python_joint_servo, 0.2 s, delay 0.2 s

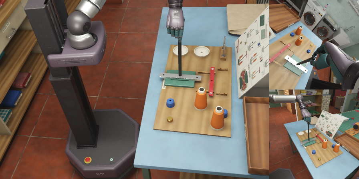R joints -52 66 -93 93 36 69 57, 530 -95 276, 1 0 -100, -6 -100 0, 3, tips 15 34 124, 16 58 126, 7 45 63, -10 43 56, -22 41 51. Torso joints 775. Base. Camera 466 -1248 1186, -10 68 -73, 99 3 -11
arm.servo_j([-0.906, 1.152, -1.627, 1.619, 0.627, 1.207, 0.991])
arm.gripper.move(0.003)
arm.move_thumb(0.015, 0.034, 0.124)
arm.move_index(0.016, 0.058, 0.126)
arm.move_middle(0.007, 0.045, 0.063)
arm.move_ring(-0.010, 0.043, 0.056)
arm.move_little(-0.022, 0.041, 0.051)
torso.move(0.775)
base.move(0.000, 0.000, 0.000)

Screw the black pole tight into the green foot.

arm.servo_j([-0.644, 1.276, -1.640, 1.266, 0.654, 1.814, 1.651])
arm.gripper.move(0.000)
arm.move_thumb(0.017, 0.049, 0.119)
arm.move_index(0.020, 0.038, 0.118)
arm.move_little(-0.021, 0.041, 0.051)
